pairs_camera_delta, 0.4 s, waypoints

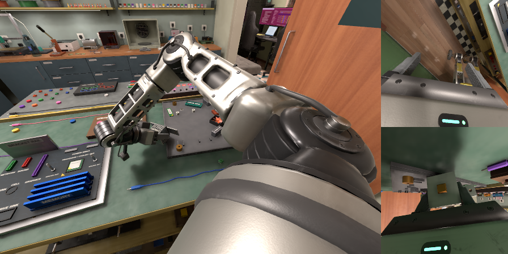R -124 29 573, 50 5 86, -84 -22 50, 56. L -499 224 -79, 0 77 64, 57 -53 63, 110. Base. Head -55 40. Camera 438, 0 -77 -64

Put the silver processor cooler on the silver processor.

R: position x=+0 y=-30 z=-26 rotation rx=+5.0 ry=-4.3 rz=+5.4 grip=-10 | L: position x=+0 y=+0 z=+0
